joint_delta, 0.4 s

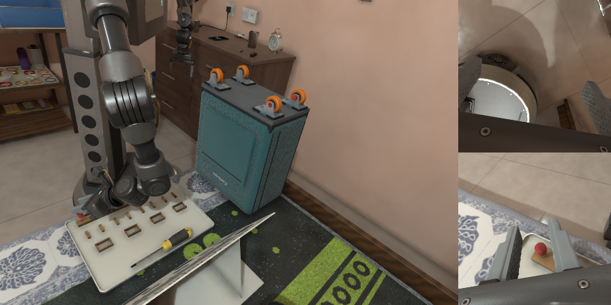R joints 43 49 -125 69 -65 20 114, 52 -509 565, -85 6 -53, 7 100 0, 30. L joints 54 96 -123 122 -25 -26 11, 130 525 673, 0 -1 -100, 100 4 0, 110. Torso joints 674. Base. Camera 462 -1063 1217, 2 83 -55, 99 7 15

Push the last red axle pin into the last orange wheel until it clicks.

R476467496438512523480500 L500500500500500500500500 B500500500
